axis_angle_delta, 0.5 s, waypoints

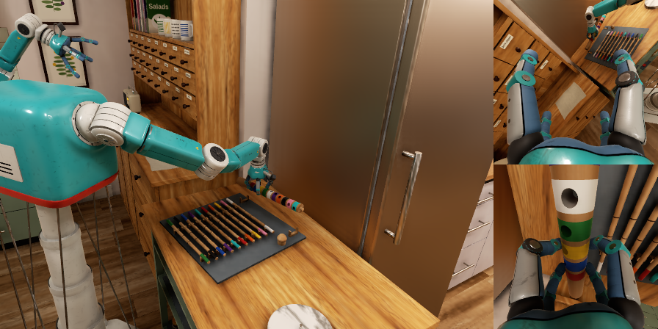R 565 -511 948, 21 2 -98, -33 94 -6, 46, tips 0 -30 122, 29 0 123, 0 29 123, -30 0 123. L 361 145 1454, 43 -72 -55, -80 -59 14, 126, tips 0 73 123, 73 0 123, 0 -73 123, -73 0 123. Base. Camera -629 -966 1628, 84 36 -41, 40 -91 2

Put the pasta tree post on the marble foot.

right position: -9.9 -9.4 8.8; rotation: -0.84 -0.14 0.52 34.3; gripper: 3.1; thumb: 0.0 3.0 -1.6; index: -4.2 0.0 -2.8; middle: -0.2 -4.2 -2.9; ring: 4.4 0.0 -3.1
left position: -0.1 0.0 0.0; rotation: -0.10 -0.98 0.16 0.1
base: 0.0 0.0 0.0
